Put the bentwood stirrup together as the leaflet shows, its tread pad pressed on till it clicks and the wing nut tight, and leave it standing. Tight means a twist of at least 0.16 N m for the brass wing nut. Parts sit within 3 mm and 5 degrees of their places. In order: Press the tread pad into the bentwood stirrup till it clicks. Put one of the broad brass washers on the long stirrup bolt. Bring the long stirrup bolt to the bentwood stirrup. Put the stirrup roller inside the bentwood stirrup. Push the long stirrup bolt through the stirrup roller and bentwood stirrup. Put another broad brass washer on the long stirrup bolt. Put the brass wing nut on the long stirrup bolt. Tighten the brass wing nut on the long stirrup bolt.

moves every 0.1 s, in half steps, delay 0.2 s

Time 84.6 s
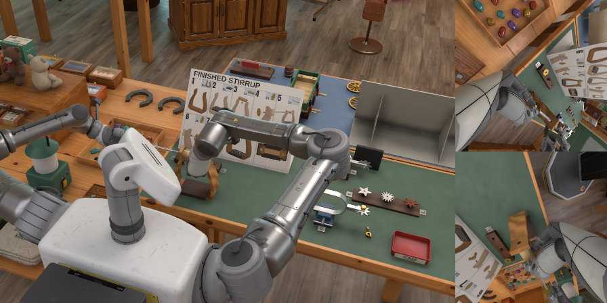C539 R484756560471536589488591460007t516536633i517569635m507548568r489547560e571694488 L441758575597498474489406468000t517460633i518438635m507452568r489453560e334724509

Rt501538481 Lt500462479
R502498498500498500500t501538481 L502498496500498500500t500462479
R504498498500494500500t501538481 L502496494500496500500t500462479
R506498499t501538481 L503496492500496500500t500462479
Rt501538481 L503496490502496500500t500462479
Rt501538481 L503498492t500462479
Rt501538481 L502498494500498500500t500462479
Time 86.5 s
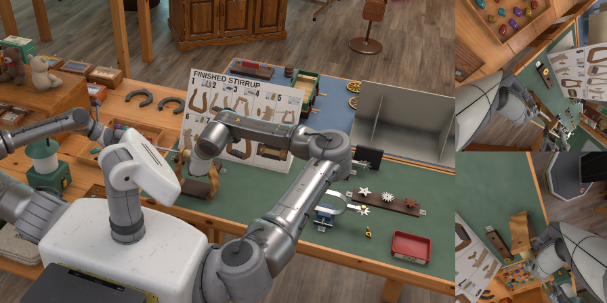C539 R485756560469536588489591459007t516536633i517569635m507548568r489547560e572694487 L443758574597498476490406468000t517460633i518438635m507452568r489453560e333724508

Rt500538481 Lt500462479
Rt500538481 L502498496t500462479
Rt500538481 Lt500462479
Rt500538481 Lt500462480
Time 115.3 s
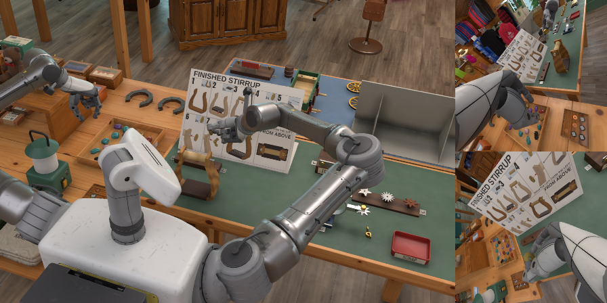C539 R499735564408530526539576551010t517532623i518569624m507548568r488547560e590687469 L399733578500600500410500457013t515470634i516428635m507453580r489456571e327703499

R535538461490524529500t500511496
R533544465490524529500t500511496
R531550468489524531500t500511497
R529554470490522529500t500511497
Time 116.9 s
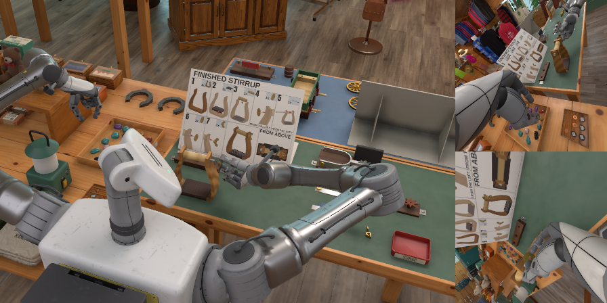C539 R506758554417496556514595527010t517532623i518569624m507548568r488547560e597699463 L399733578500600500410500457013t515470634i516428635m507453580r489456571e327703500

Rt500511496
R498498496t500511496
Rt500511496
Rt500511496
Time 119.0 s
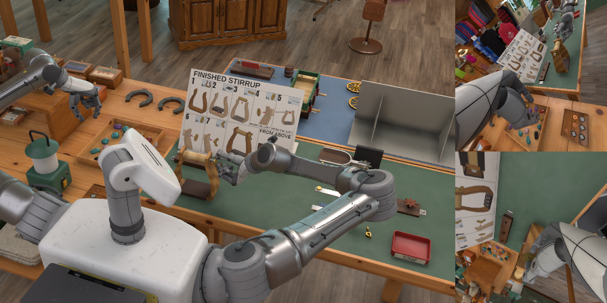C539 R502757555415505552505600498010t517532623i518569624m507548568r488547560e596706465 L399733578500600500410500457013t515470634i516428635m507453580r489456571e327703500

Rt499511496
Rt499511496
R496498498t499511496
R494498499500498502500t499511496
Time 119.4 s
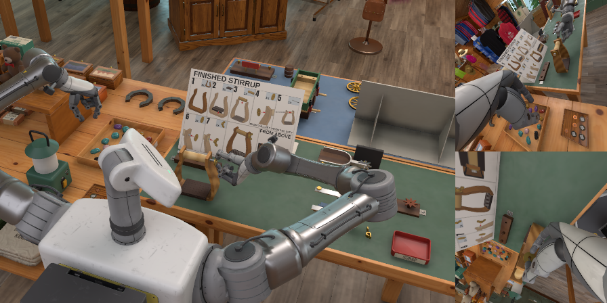C539 R502757555415505552505600498010t517532623i518569624m507548568r488547560e596706465 L399733578500600500410500457013t515470634i516428635m507453580r489456571e327703500

R494498499t499511496
R496500500500500500500t499511496
R494498499t499511496
R492498499t499511496
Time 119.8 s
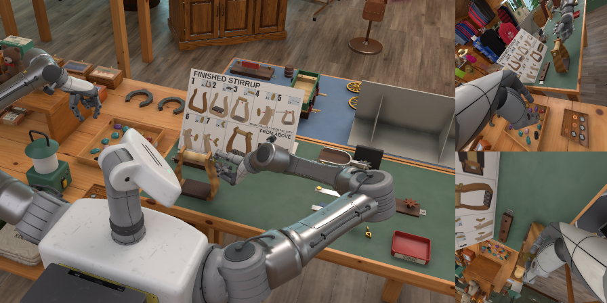C539 R500758555414505552504600498010t517532623i518569624m507548568r488547560e595706466 L399733578500600500410500457013t515470634i516428635m507453580r489456571e327703500

R490498501t499511496
Rt499511496
R496498498t499511497
Rt499511497
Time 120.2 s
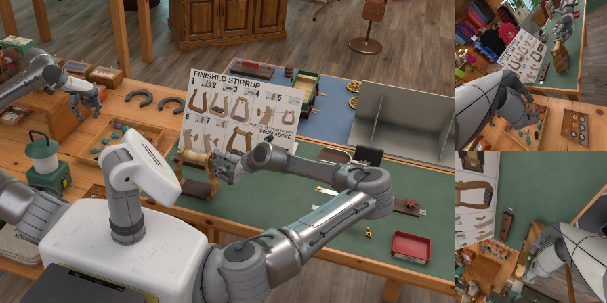C539 R499758556415505552505600498010t517532623i518569624m507548568r488547560e594706467 L399733578500600500410500457013t515470634i516428635m507453580r489456571e327703500

Rt499511496
Rt499511496
Rt499511496
Rt499511496
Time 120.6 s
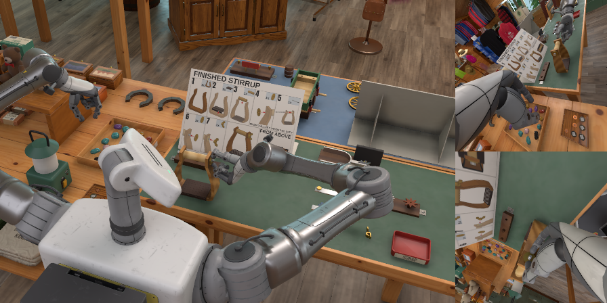C539 R498758556415505552505600498010t517532623i518569624m507548568r488547560e594706467 L399733578500600500410500457013t515470634i516428635m507453580r489456571e327703500

R502498498t499505499i501494498
Rt500500501i500499500
Rt500499500i500501500
hold
Rt500498499i500502500
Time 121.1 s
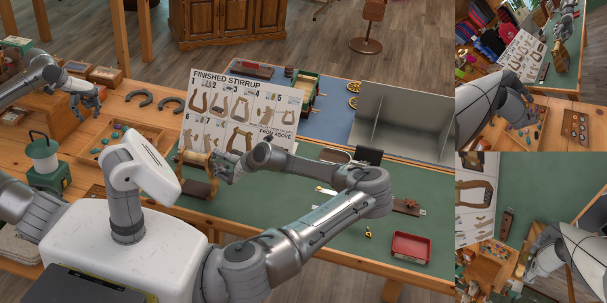C539 R499758556415505552505600498010t516532623i518569624m507548568r488547560e594706467 L399733578500600500410500457013t515470634i516428635m507453580r489456571e327703500

Rt500497500i500503500m500499503r500499503
Rt499494500i499506500m500499506r500499505
Rt499493499i499507499m500500506r500499506
Rm500500507r501499506
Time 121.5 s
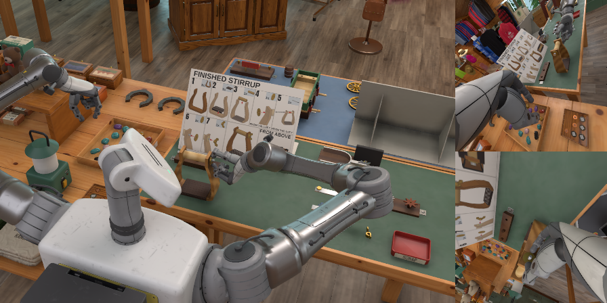C539 R498758556415505552505600498015t516529623i518572624m507547571r488546563e594706467 L399733578500600500410500457013t515470634i516428635m507453580r489456571e327703500

Rt500498500m500500506r501499505
Rr501498504
Rm500500503
R508498495
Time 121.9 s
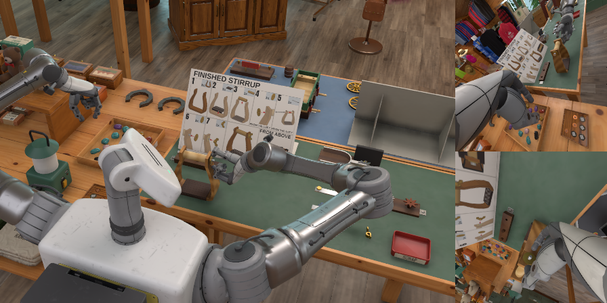C539 R498758556415505552505600498022t515524622i517578623m507547579r489545570e594706467 L399733578500600500410500457013t515470634i516428635m507453580r489456571e327703500

R521498490
R537494485
R550488482
R554482480e527500460
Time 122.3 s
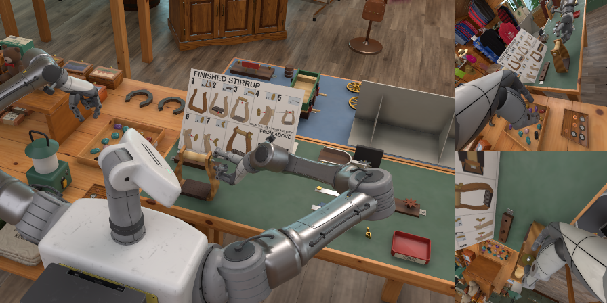C539 R502757555415505552505600498022t515524622i517578623m507547580r490544571e597706464 L399733578500600500410500457013t515470634i516428635m507453580r489456571e327703500

R552480480e523496462
R537484485
R519492492
hold
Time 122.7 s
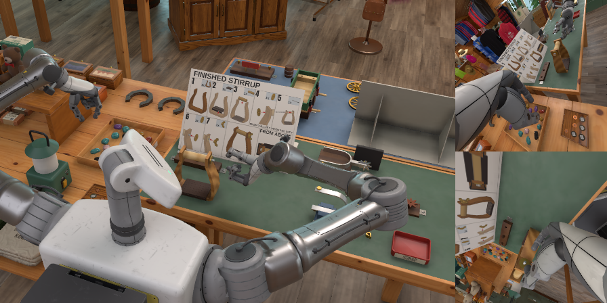C539 R512754551415505552505600498022t515524622i517578623m507547580r490544571e601705456 L399733578500600500410500457013t515470634i516428635m507453580r489456571e327704500

hold
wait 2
Rt500499501i500502502
Rt499494506i499509508
Rt496482511i498521512
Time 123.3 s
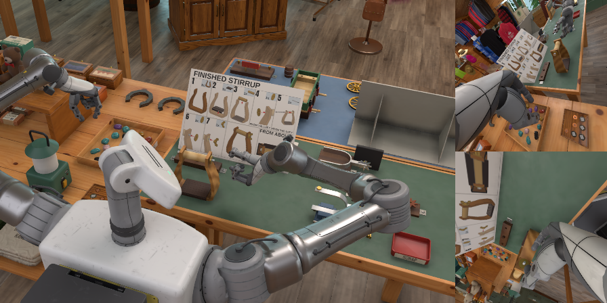C539 R513754551415505552505600498023t515524623i517578624m507547580r490544571e602705456 L399733578500600500410500457013t515470634i516428635m507453580r489456571e327704500

Rt494472510i499528508
Rt496475504i501523502
hold
Rt499493498
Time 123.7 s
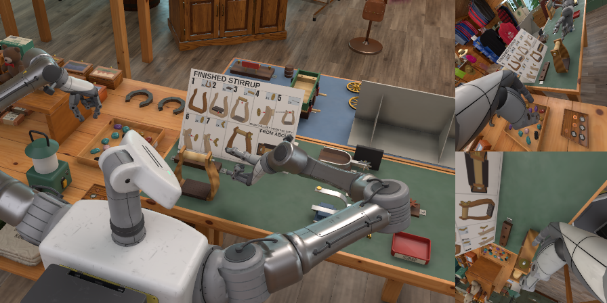C539 R513754551415505552505600498064t510497635i516608635m507547580r490544571e602705456 L399733578500600500410500457013t515470634i516428635m507453580r489456571e327704500

hold
hold
Rt500499500
hold
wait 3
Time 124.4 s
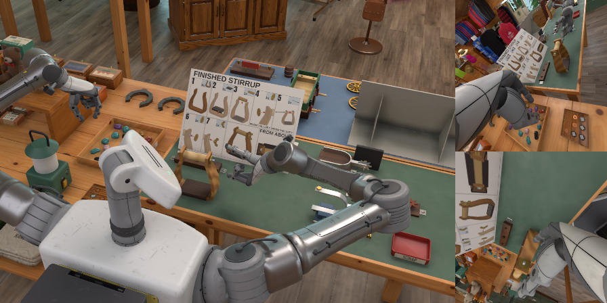C539 R513754551415505552505600498073t509490633i517612634m507547580r490544571e602705456 L399733578500600500410500457013t515470634i516428635m507453580r489456571e327704500

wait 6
R527490486497496490500t501505501i500495501
R552484472496494480500t501508501i499491501
R577478462494490471500t502510501i500489501
R588476455491488465500t502510500i500490500
R594472454489488461500t502510500i500490500
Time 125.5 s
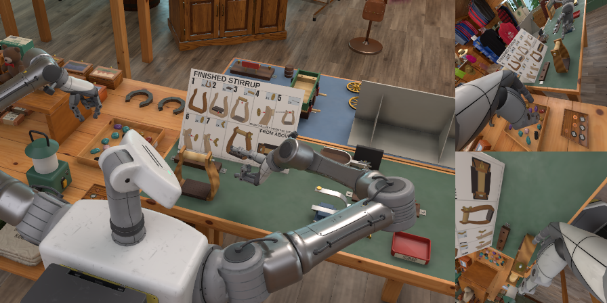C539 R522752547414516548516599496061t510498634i516603636m507547580r490544571e604698451 L399733578500600500410500457013t515470634i516428635m507453580r489456571e327704500

R592472454491488461500t502510500i500490500e503436460
R592474454491486461500t502510500i500490500
R592474454489486461500t502510500i500489500
R592474454489486461500t502510500i500489500
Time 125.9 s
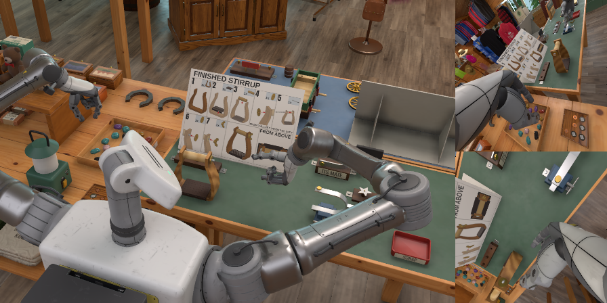C539 R541748537418542539542590492042t512511634i516590636m507547580r490544571e605686441 L399733578500600500410500457013t515470634i516428635m507453580r489456571e327704500

R592476454489486461500t502509500i500489500
R592480456489488459500t501508500i500489500
R592482458489488459500t501507500i500489500e494464477
R592488458489488461500t501508500i500494500
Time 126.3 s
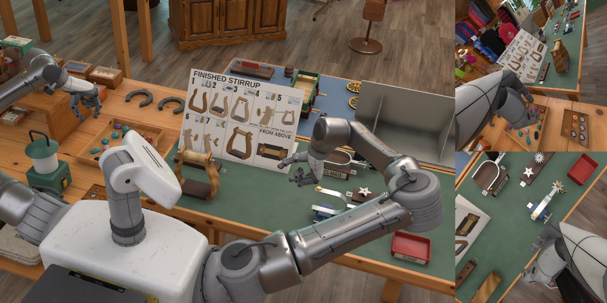C539 R560745528430565529566575491023t514522634i516576636m507547580r490544571e606679433 L399733578500600500410500457013t515470634i516428635m507453580r489456571e327704500

R592492460489486461500t501509500i500494500
R594498462489486459500t500501500i500496499
R593504464489488459500t500504499i501490498m500500498r500500499
R593510466491488459500t500501500i500499500m499500500r500500501
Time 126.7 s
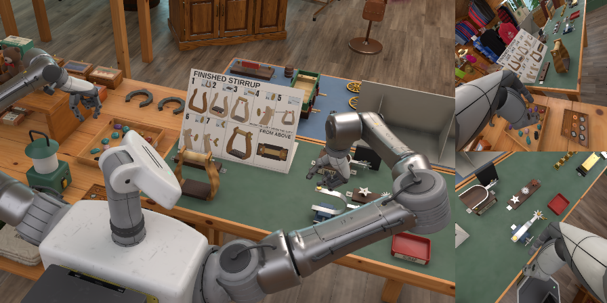C539 R580744519448583518584554494011t515530634i516568636m507547580r490544571e605674428 L399733578500600500410500457013t515470634i516428635m507453580r489456571e327704500

R593514468491488461500t501504500e499492492
R595516468489488461500m500500501e499492494
R595518468489488459500t500503499i500497499r500500499
R593528470491488459500t500502500i500501500r499500500
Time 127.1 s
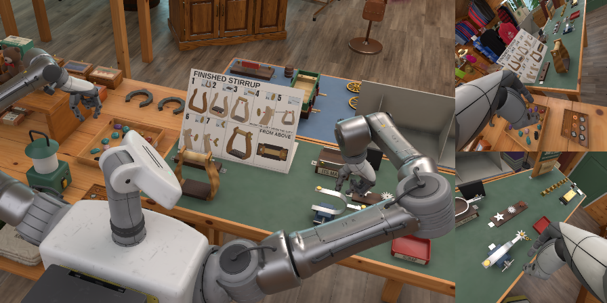C539 R600747512470595509595530498007t516533634i517566635m506547580r490544572e605673424 L399733578500600500410500457013t515470634i516428635m507453580r489456571e327704500

R587540473491488461500
R568560480493490469500t500500501
R547578490496494478500
R524590498r501500500e501526540
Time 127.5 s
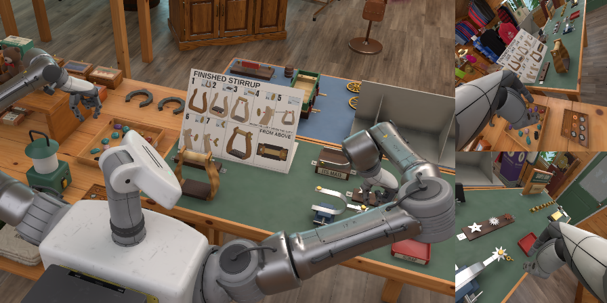C539 R618756507494600501600506505006t516535634i517566635m507547580r489544572e606675423 L399733578500600500410500457013t515470634i516428635m507453580r489456571e327704500

R508592505
R499582506500498498500
R500566504
R500538500
